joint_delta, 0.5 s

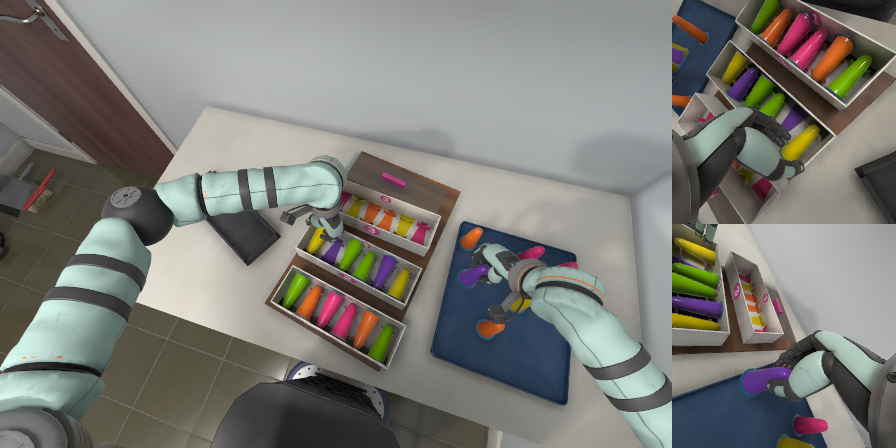R joints 35 60 -34 112 75 -72 41, 488 -224 142, -1 2 -100, 88 48 0, 17, tips 13 24 104, 18 52 105, 3 54 105. L joints 74 38 -74 83 109 -97 -14, 492 133 109, 12 58 -81, 19 79 59, 32, tips 12 -17 104, 17 -62 105, 3 -61 106. Torso joints 282. Base. Camera 237 -29 760, 39 17 -91, 31 -95 -5

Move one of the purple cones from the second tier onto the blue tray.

R471476486467454542453485t501511497i500494498m500496499 L494496500494491506494501t500500500i500500500m500500500 B500500500
